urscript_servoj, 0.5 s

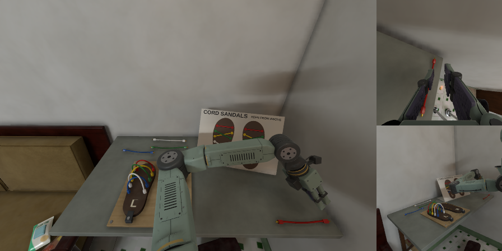R joints -19 80 78 113 83 65 -25, 548 -423 129, -20 -63 -75, -87 -24 44, 23. Torso joints 618. Base. Camera 245 6 608, 84 6 -54, 7 -100 0
servoj([-0.3296, 1.3979, 1.3564, 1.9646, 1.4563, 1.1323, -0.4299])
rq_move(206)
set_torso([0.618])
set_base([0.000, 0.000, 0.0000])

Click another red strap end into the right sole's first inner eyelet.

servoj([-0.2990, 1.2745, 1.4846, 1.9162, 1.5881, 1.0135, -0.1788])
set_base([0.000, 0.000, 0.0001])
